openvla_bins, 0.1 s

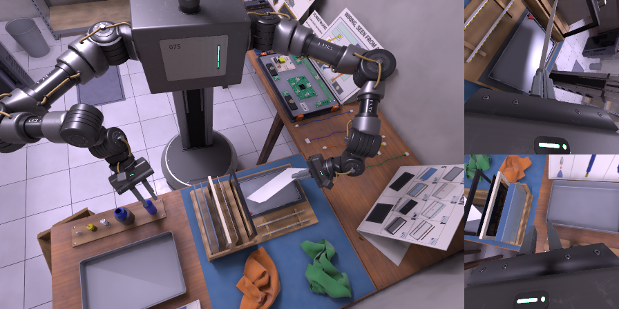R -254 137 736, 36 81 47, -76 54 -36, 22. L 241 85 915, -74 29 61, -48 -86 -16, 0. Base. Camera 977, 8 -47 -88

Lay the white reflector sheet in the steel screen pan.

128 128 128 128 128 128 50 128 130 131 128 129 131 1 128 128 128
